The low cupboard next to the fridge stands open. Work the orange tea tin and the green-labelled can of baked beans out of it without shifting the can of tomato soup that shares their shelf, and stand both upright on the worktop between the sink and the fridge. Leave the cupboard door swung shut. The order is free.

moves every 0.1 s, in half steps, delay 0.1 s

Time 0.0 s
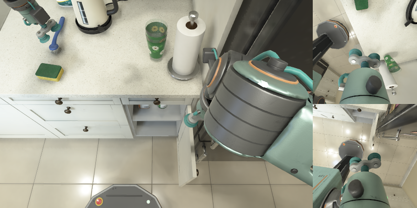C563 R523605295494599514592501539040e578555242 L418610366515599504554489583040e388544286

hold
L510508490506500500500
L525522477513498501500
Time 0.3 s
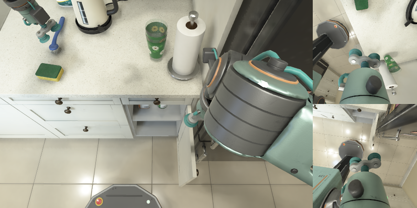C563 R523605295494599514592501539040e578555242 L418610366515599504554488583040e388544286

L543534461521498501500
L558546448530498501500
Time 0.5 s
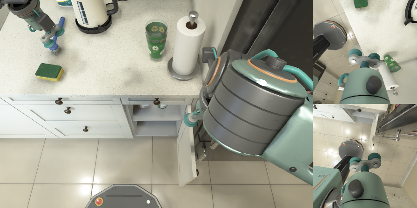C563 R523605296494599514592501539040e578555242 L422613363515598511553483583040e389542283

L566554439534498496500
L568556438535500492500
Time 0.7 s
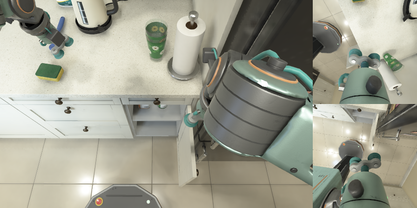C563 R523605295494599514592501539040e578555242 L429619357514596522553473581040e392538278

L566558439535500486500
L565558440535500484500
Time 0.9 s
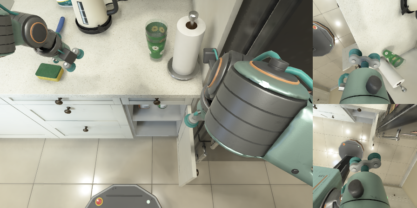C563 R523605295494599514592501539040e578555242 L436626350518592535552461576040e394535273

L564554442532502481500
L562554443529506478500
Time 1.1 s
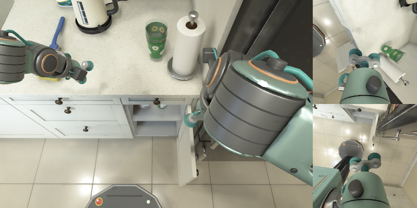C563 R523605295494599514592501539040e578555242 L443632343524585547549448570040e397534271

L560552446526506475500e523518525
L555548451525506474500e518528539
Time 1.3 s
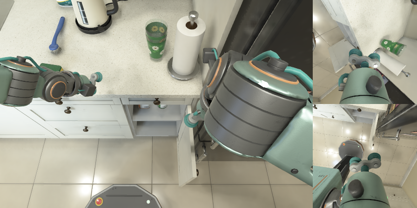C563 R523605295494599514592501539040e578555242 L450638337532578554546437563040e401535271

L546540458521506478500e522528535
L532526472514506483500e523524525
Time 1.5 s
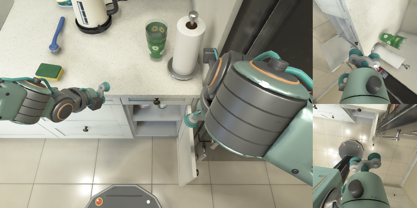C563 R523605295494599514592501539040e578555242 L456643331540569560541428556040e403537275

L521514484508504488500e516514515
L507506493
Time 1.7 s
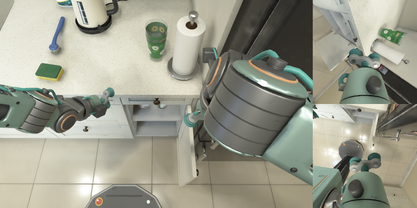C563 R523605295494599514592501539040e578555242 L459646329545564562538423552040e406540277

hold
L499500501
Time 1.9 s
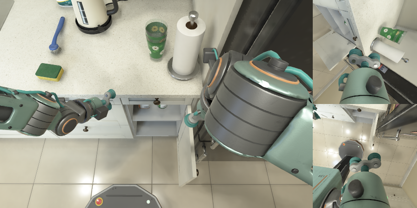C563 R523605295494599514592501539040e578555242 L459646328546563562537423551040e407541278

hold
hold
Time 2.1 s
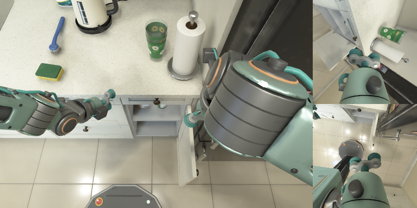C563 R523605295494599514592501539040e578555242 L459646328546563562537423551040e407541278

hold
R500504500 L500504500
R499510499e500510500 L500510500e500510500
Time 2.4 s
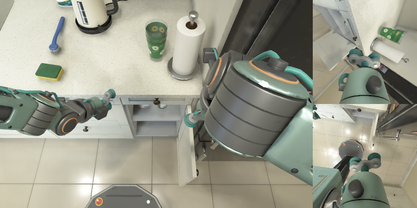C563 R523605295494599514592501539040e578555242 L460646328546563562537423551040e407541278

R499516499e499518499 L500516500e499518499
R500522500e499524499 L500522500e497524497
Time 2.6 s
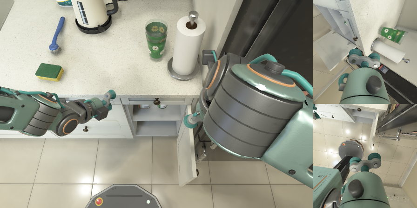C563 R523607295494599514592501539040e578556242 L460648328546563562537423551040e407542279

R500528500e500528500 L499528499e499528499
R500534500e500534500 L497534500e499534499
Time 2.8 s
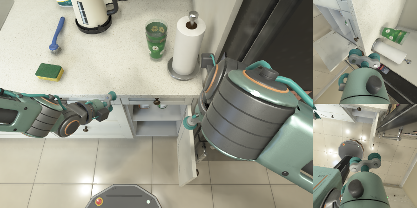C563 R523609295494599514592501539040e578559242 L460651328546563562537423551040e407544279

R499540501e500540500 L499540501e500540500
R499546501e501544501 L500546500e503544503
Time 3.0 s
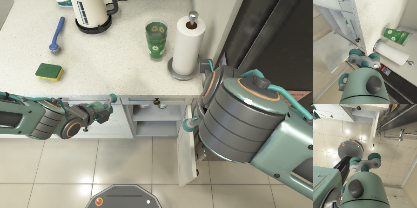C563 R523614295494599514592501539040e578563242 L459655328546563562537423551040e407548279

R500550500e503546503 L500550500e504548507
R501548499e503544500 L500548500e503546506
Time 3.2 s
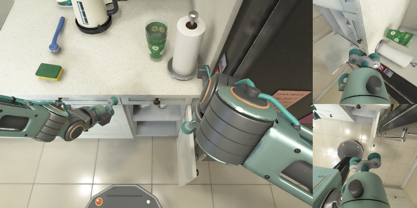C563 R523619295494599514592501539040e578567242 L459660328546563562537423551040e407553279

R500544500e500542500 L500544500e500544503
R500538500e500540500 L500538500e500540500
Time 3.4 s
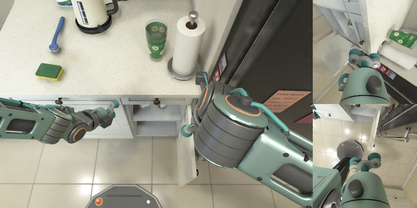C563 R523624295494599514592501539040e578573242 L459665329546563562538423551040e407558280

R499538499e500540500 L500540500e500540500
R500538500e500540500 L500540500e500540500
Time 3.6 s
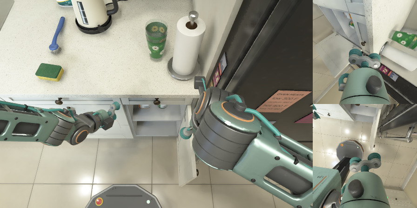C563 R523629295494599514592501539040e578577242 L459670328546563562537423551040e407563280

R500542500e500542500 L500540500e500540500
R500540500e500540500 L500538500e500540497
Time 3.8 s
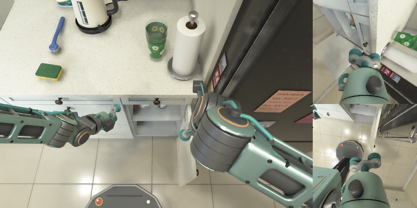C563 R523633295494599514592501539040e578581242 L459674328546563562537423551040e407567280

R500540500e500540500 L500540500e500540500
R500538500e500540500 L499540499e500540500
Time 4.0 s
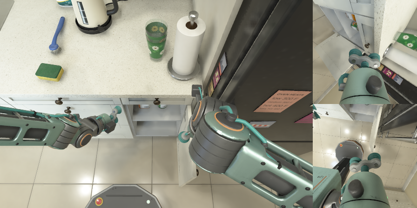C563 R523638295494599514592501539040e578586242 L459679329546563562537423551040e407572280

R500538500e500540500 L499538499e499538499
R500538500e500540500 L500538500e499538499
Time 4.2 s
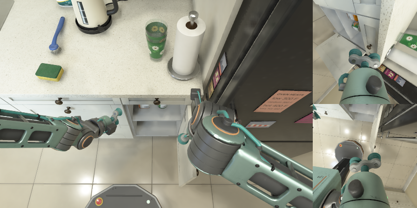C563 R523642295494599514592501539040e578590242 L459683328546563562537423551040e407576280

R499538499e499538499 L500538500e499538499
R499542499e500540500 L500542500e500540500
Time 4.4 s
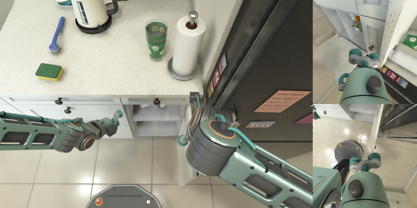C563 R523646295494599514592501539040e578595243 L459687328546563562537423551040e407580280

R500542500e500542500 L500542500e500542500
R500538500e500540500 L500538500e499540499
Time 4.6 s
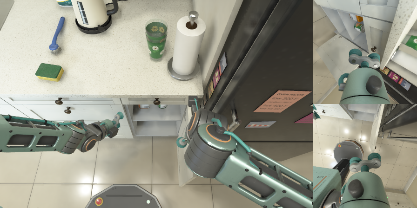C563 R523651295494599514592500539040e578599242 L459692328546563562538423551040e407585280

R500538500e500540500 L500538500e499538499
R500542500e501542501 L499542499e501542501
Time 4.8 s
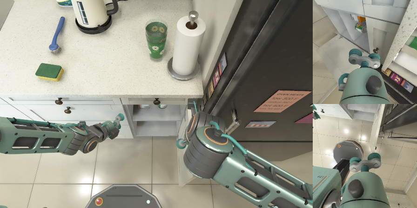C563 R523655295494599514592501539040e578604242 L459696328546563562537423551040e407589280

R500542500e500540500 L500542500e501542501
R499540501e500538500 L500540500e500540500
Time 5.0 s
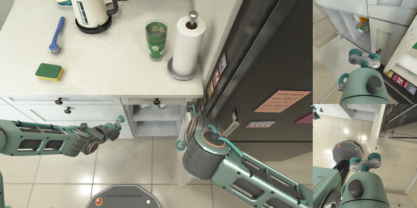C563 R523660295494599514592501539040e578608243 L459701328546563562537423551040e407594280

R499538499e500538500 L500538500e499538499
R499538499e500540500 L500538500e500538497
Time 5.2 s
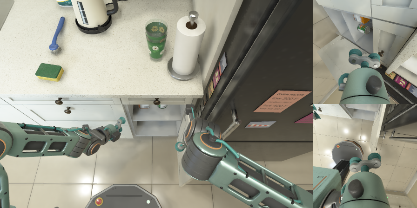C563 R523664295494599514592501539040e578612242 L459706328546563562537423551040e407598280

R500540500e500542500 L500540500e500540500
R500540500e500542500 L500540500e500540500
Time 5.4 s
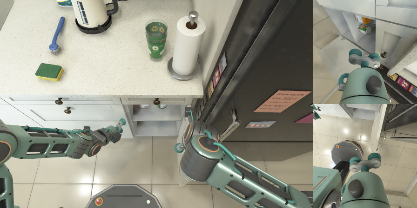C563 R523668295494599514592501539040e578617242 L459710328546563562537423551040e407603280

R500540500e500540500 L500540500e500540500
R500538500e500540500 L499540499e499540499
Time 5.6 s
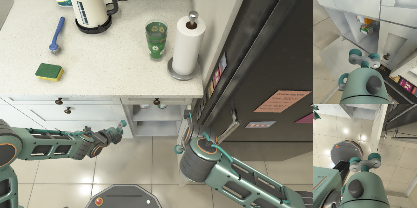C563 R523673295494599514592501539040e578621243 L459714329546563562537423551040e407607280

R500540500e499540499 L499540499e499540499
R500540500e499540499 L500538500e499540499
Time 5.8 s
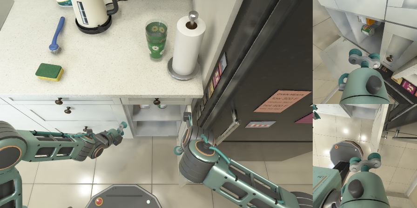C563 R523677295494599514592501539040e578626243 L459719328546563562537423551040e407612280

R500542500e500542500 L500542500e501542501
R500540500e500540500 L500542500e500540500
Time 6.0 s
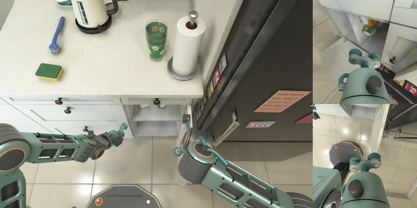C563 R523682295494599514592501539040e578630242 L459723328546563562537423551040e407616280

R500542500e500542500 L500542500e500542500
R500542500e501542501 L500542500e500542500
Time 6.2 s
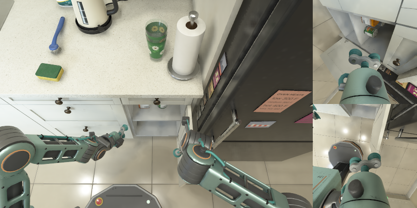C563 R523686295494599514592501539040e578635242 L459728328546563562538423551040e407621280

R499540499e500542500 L500540500e500540500
R500538500e500540500 L500538500e499540499
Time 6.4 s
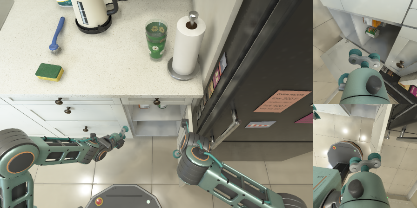C563 R523691295494599514592501539040e578640242 L459733328546563562537423551040e407625280

R500542500e500540500 L500540500e500540500
R500542500e500540500 L500540500e500540500
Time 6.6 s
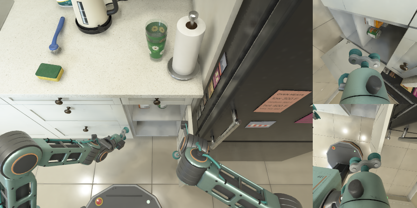C563 R523695295494599514592501539040e578644242 L459737328546563562537423551040e407630280

R500536500e499538499 L500536500e500538497
R500528500e496536499 L500530500e496534493
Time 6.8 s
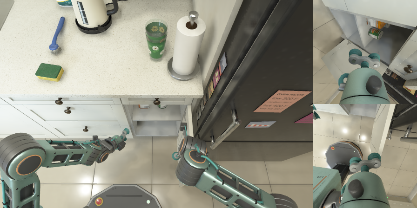C563 R523700295494599514592501539040e578649242 L459741328546563562538423551040e407634280

R499522499e496530499 L499524499e496528493
R499516499e497520500 L500516500e498518496
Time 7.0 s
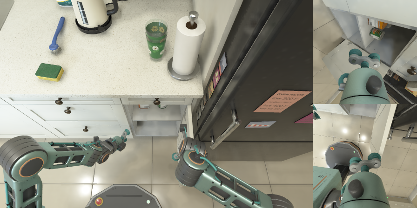C563 R523703295494599514592501539040e578653242 L459744328546563562537423551040e407638279

R500512500e500510500 L500510500e500510500
R500506500
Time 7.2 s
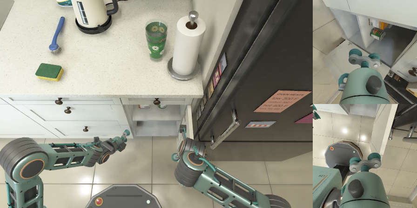C563 R523704295494599514592501539040e578655242 L460746328546563562537423551040e407640278

hold
hold
L499504501
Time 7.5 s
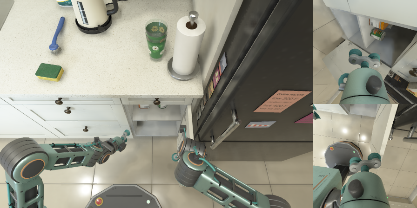C563 R523705295494599514592501539040e578655242 L459746328546563562537423551040e407641278

L503514511507502496500
L508524524514506488500
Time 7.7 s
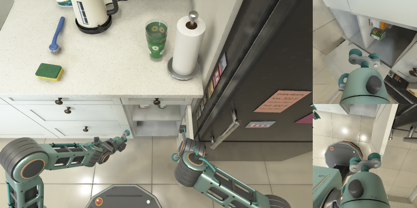C563 R523705295494599514592501539040e578655242 L459746328546563562538423551040e407641279

L512536539519510483500
L513544551525510480500
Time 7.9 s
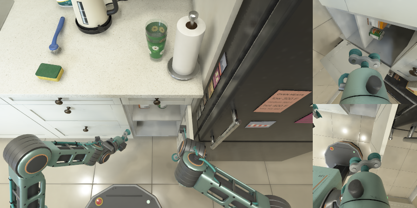C563 R523705295494599514592501539040e578655242 L460749331550558564536419546040e406645284

L514548558528504477500e480604591
L518550562529496478500e502612579
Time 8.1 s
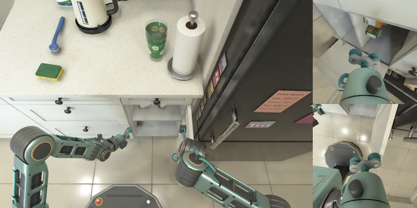C563 R523705295494599514592501539040e578655242 L462753336556549567531413538040e402653294

L518546559526484481500e514604560
L520542555524474484500e507600551
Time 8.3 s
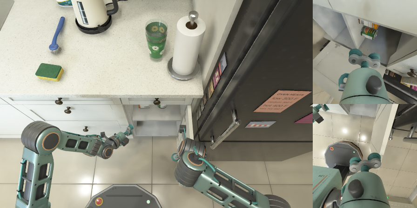C563 R523705295494599514592501539040e578655242 L464759343559537572523407528040e402665302

L524534548520470488500e479606549
L522528543514466491500e462616546
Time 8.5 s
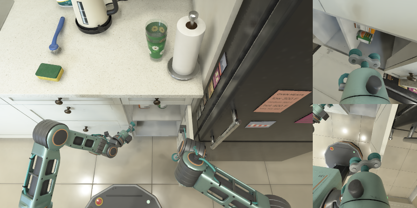C563 R523705295494599514592501539040e578655242 L466763349554526580515404522040e403676308

L519526543513464493500e466624536
L519524543514464494500e486624523
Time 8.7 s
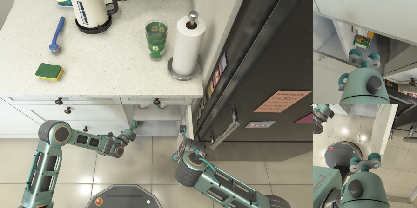C563 R523705295494599514592501539040e578655242 L469766354544520587509402518040e399689313

L518526542515464495500e509616508
L518526542517464497500
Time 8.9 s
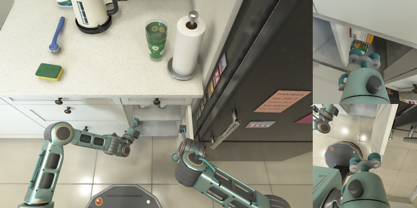C563 R523705295494599514592501539040e578655242 L471769359533515593505401514040e397702316

L519524541516466498500
L519522538513468498500
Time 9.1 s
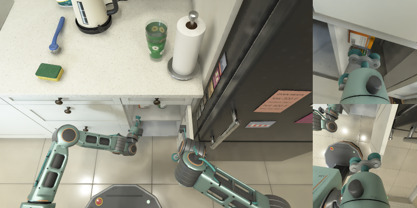C563 R523705295494599514592500539040e578655242 L473772363519509598502400508040e400714316

L515518528510476498500
L510510518508484500500
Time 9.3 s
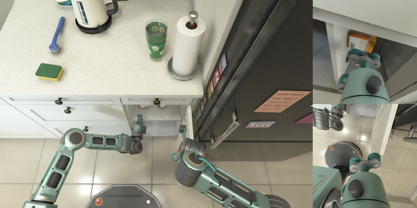C563 R523705295494599514592501539040e578655242 L475775368507504600501400504040e405722314

L506504508
L503502503501498499500
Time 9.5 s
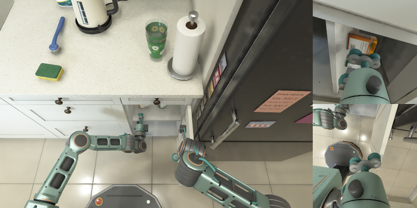C563 R523705295494599514592501539040e578655242 L476776370501501600500400501040e408726313

hold
L500498500
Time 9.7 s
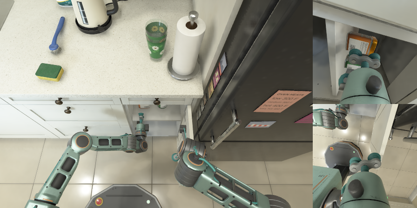C563 R523705295494599514592501539040e578655242 L476776370500500600500400500040e409727313

L500500503500500500460
L503504520
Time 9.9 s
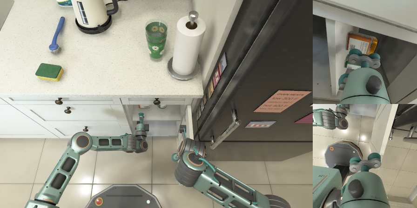C563 R523705295494599514592501539040e578655242 L476776370500500600500400500040e409727313

L508510535500502500500
L510516548
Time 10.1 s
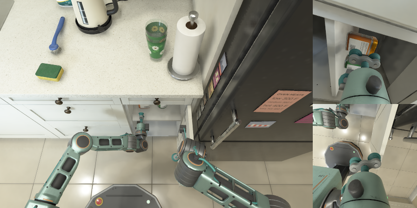C563 R523705295494599514592501539040e578655242 L476777372499500600500400500040e410727312

L511518555500502500500
L510518554
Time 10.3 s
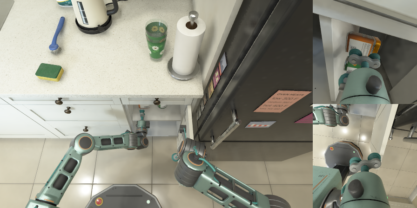C563 R523705295494599514592501539040e578655242 L478778377500500600500400500000e413728311

L510516548500502500500
L507508537
